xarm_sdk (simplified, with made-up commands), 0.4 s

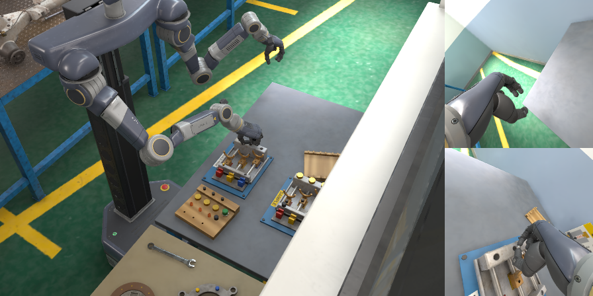R 423 238 76, 3 4 -100, 67 74 5, 0, tips 17 34 106, 19 56 108, 6 44 66, -10 41 60, -21 40 54. L 284 601 221, 0 0 -100, -38 -92 0, 32, tips 15 -23 124, 23 -70 125, 6 -70 125, -10 -40 66, -22 -39 59. Base. Camera 1122 -849 1358, -43 55 -71, 80 60 -2
right.set_servo_cartesian([422.8, 237.7, 76.3, 177.1, -0.1, 138.0])
right.set_gripper_position(1)
right.move_thumb(17.4, 34.4, 106.0)
right.move_index(18.6, 55.7, 108.0)
right.move_middle(6.3, 43.5, 66.4)
right.move_ring(-9.8, 41.0, 59.8)
right.move_little(-21.3, 40.2, 54.3)
left.set_servo_cartesian([284.1, 601.5, 220.6, 180.0, 0.0, -22.4])
left.set_gripper_position(286)
left.move_thumb(15.3, -23.0, 124.3)
left.move_index(23.3, -70.4, 125.4)
left.move_middle(6.1, -70.2, 125.5)
left.move_ring(-10.0, -40.2, 66.1)
left.move_little(-21.6, -39.4, 59.4)
base.move(0.0, 0.0, 0.0)

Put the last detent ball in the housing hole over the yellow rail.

right.set_servo_cartesian([422.1, 237.5, 70.4, 177.1, -0.1, 138.1])
right.set_gripper_position(0)
right.move_thumb(17.5, 36.9, 104.5)
right.move_index(19.5, 52.7, 105.9)
right.move_middle(6.2, 43.5, 66.3)
right.move_ring(-9.9, 41.2, 59.5)
right.move_little(-20.2, 40.2, 55.1)
left.set_servo_cartesian([284.1, 601.3, 220.6, 179.9, 0.1, -22.4])
left.set_gripper_position(288)
left.move_thumb(15.4, -23.1, 124.4)
left.move_index(23.3, -71.3, 125.5)
left.move_middle(6.1, -69.9, 125.7)
left.move_ring(-10.0, -40.2, 65.8)
left.move_little(-21.3, -39.4, 59.5)
base.move(0.1, 0.1, 0.0)
